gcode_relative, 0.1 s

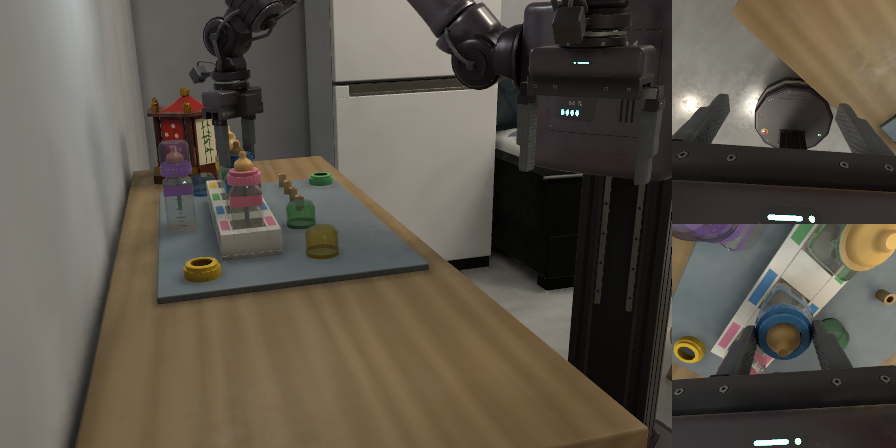R 402 -547 155, 0 0 -100, -99 -11 0, 56. L 501 104 230, 0 0 -100, 0 -100 0, 110. Base. Camera 1180 332 384, -73 -61 -30, -63 77 -3

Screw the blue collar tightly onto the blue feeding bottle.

T1 G91 G1 X0.0 Y0.4 Z-0.7 A0.0 B0.4 C-9.5 S48.9
T2 G91 G1 X-0.1 Y0.3 Z0.0
